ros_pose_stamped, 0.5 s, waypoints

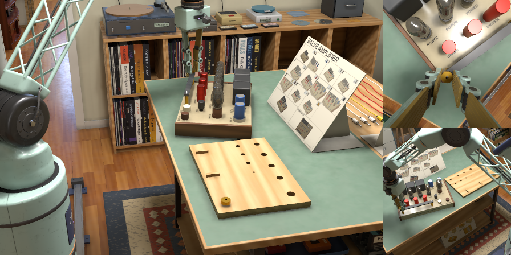R 648 581 128, 0 0 -100, -90 -44 0, 25. Camera 233 -1270 809, 19 87 -45, 98 -22 0
pose: {position: {x: 0.6477, y: 0.5806, z: 0.1283}, orientation: {x: 0.849, y: -0.529, z: 0.001, w: 0.002}}
gripper: {position: 0.0249}

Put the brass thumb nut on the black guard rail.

pose: {position: {x: 0.6478, y: 0.5806, z: 0.1283}, orientation: {x: 0.565, y: -0.825, z: 0.000, w: 0.002}}
gripper: {position: 0.0000}
